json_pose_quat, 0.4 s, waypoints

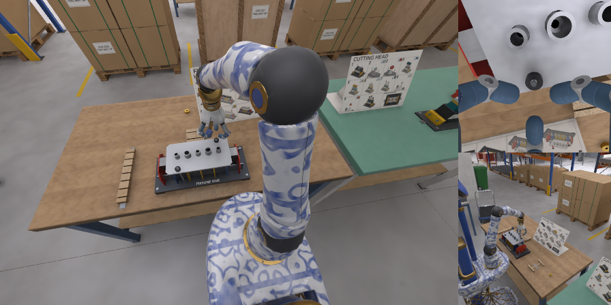R 457 113 177, -2 -1 -100, 71 71 -2, 33, tips 0 -25 133, 21 12 132, -21 12 132. Base. Camera 10 139 714, 54 -10 -83, -18 -98 0
{"arm": {"position": [0.457, 0.113, 0.177], "rotation": [0.007, -0.383, -0.924, 0.008], "gripper": 0.033, "thumb": [0.000, -0.025, 0.133], "index": [0.021, 0.012, 0.132], "middle": [-0.021, 0.012, 0.132]}, "base": [0.000, 0.000, 0.000]}

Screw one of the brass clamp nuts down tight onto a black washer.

{"arm": {"position": [0.457, 0.113, 0.178], "rotation": [0.008, -0.383, -0.924, 0.008], "gripper": 0.035, "thumb": [0.000, -0.026, 0.134], "index": [0.022, 0.013, 0.133], "middle": [-0.022, 0.013, 0.133]}}
